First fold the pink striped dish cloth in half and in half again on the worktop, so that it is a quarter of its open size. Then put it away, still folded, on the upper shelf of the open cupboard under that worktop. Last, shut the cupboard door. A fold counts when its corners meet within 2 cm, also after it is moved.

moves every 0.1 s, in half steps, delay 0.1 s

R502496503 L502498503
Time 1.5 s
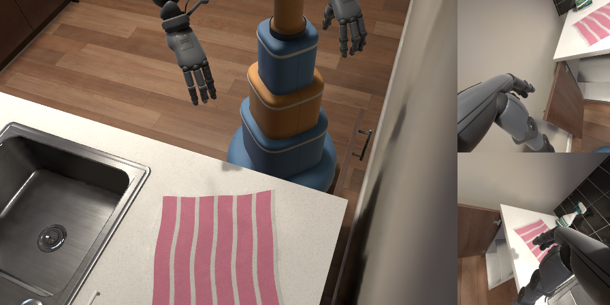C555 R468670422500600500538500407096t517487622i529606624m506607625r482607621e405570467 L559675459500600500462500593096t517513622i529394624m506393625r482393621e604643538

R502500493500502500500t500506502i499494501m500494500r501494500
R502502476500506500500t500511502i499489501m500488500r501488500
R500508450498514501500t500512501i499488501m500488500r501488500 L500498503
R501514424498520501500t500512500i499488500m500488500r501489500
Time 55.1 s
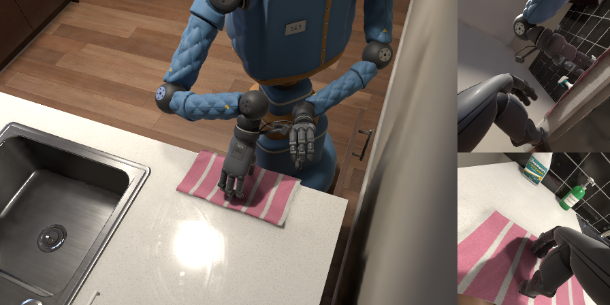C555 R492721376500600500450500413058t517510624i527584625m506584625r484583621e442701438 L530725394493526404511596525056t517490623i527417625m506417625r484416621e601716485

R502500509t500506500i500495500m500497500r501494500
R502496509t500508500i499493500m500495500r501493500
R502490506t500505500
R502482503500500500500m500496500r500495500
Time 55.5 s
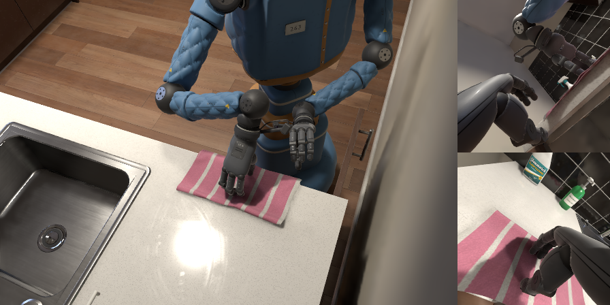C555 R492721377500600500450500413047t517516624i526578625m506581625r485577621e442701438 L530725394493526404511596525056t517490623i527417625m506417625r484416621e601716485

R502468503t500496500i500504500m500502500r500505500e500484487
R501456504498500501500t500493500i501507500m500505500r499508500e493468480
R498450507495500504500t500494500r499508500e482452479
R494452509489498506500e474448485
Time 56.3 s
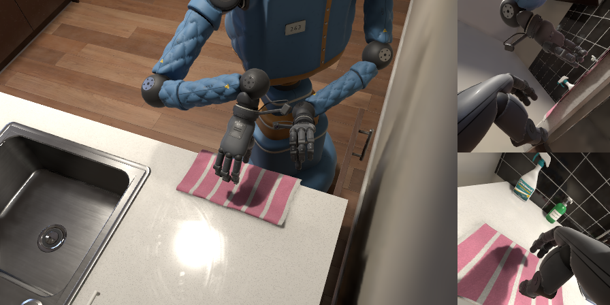C555 R489709381489597479455476414057t517510624i527583625m506584625r484583621e433689436 L530725394493526404511596525056t517490623i527417625m506417625r484416621e601716485

R485494524470492517500
R485494524470494517500
R484494525469494518500
R484494525469492518500
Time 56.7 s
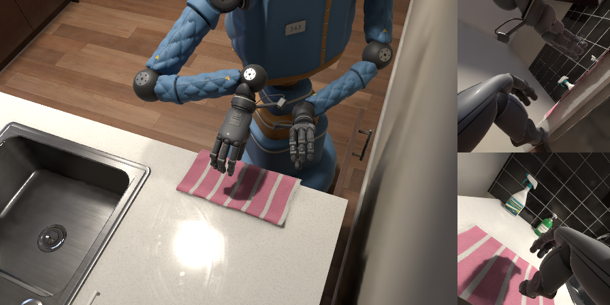C555 R485707384479589460463455419057t517510624i527584625m506584625r484583621e429688440 L530725394493526404511596525056t517490623i527417625m506417625r484416621e601716485

R485494524468492517500
R485496524468494517500
R484498525468494517500
R482502529469492516500
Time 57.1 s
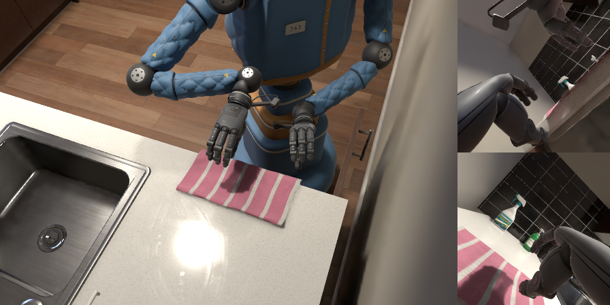C555 R481706388471573438475432431057t517510624i527584625m506584625r484583621e424687444 L530725394493526404511596525056t517490623i527417625m506417625r484416621e601716485

R483518538468490511500
R482532546466488505500
R480542553467486502500
R481544554467484502500
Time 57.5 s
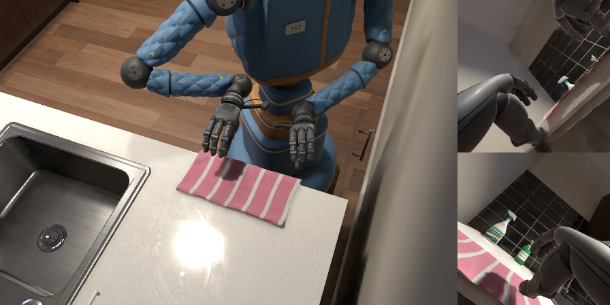C555 R476713397474552419486414450057t517510624i527584625m506584625r484583621e418687453 L530725394493526404511596525056t517490623i527417625m506417625r484416621e601716485

R482546556466484501500
R482546556466486501500e494530539
R481546554466486501500e496536545 L501498502
R482544553468486501500e498538547 L500498500
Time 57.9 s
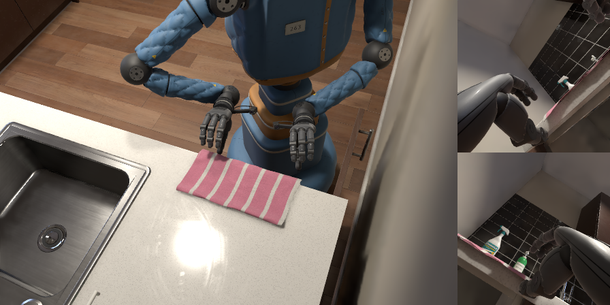C555 R473721407482532407491405469057t517510624i527584625m506584625r484583621e416691459 L530725394493526404511596525056t517490623i527417625m506417625r484416621e601716485

R487534542476488501500e500532540 L497502492
R492522529483492500500e501522532 L494506482
R496508515490496500500 L492508479
L491508482
